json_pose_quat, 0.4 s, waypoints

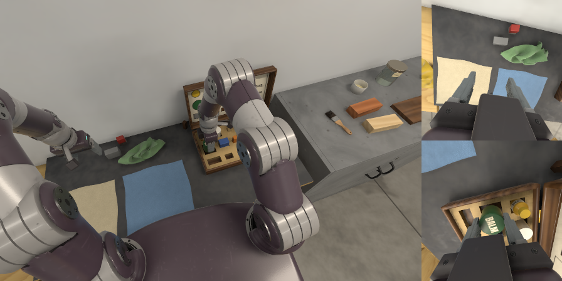R 472 -127 71, 0 0 -100, 100 3 0, 51. L 449 321 216, 18 2 -98, 8 -100 -1, 70. Base. Head -14 57. Camera 11 -16 837, 52 -13 -84, -25 -97 0
{"right": {"position": [0.472, -0.127, 0.071], "rotation": [0.002, 0.696, 0.718, -0.001], "gripper": 0.051}, "left": {"position": [0.449, 0.321, 0.216], "rotation": [0.007, -0.995, -0.042, -0.091], "gripper": 0.070}, "base": [0.000, 0.000, 0.000], "head": [-0.250, 1.000]}

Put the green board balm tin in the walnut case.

{"right": {"position": [0.473, -0.127, 0.066], "gripper": 0.046}, "left": {"position": [0.449, 0.320, 0.216], "rotation": [0.004, -0.995, -0.040, -0.089]}}
